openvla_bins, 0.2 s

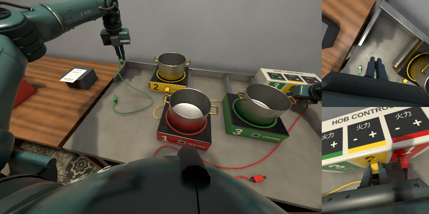R 622 -52 586, 13 5 99, 98 16 -14, 18. L -192 -244 591, -2 58 82, 99 -10 9, 7. Base. Head 11 49. Camera 440, 0 -66 -75

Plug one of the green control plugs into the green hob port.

128 128 128 128 128 128 0 128 128 128 128 128 128 0 128 128 128 128 128
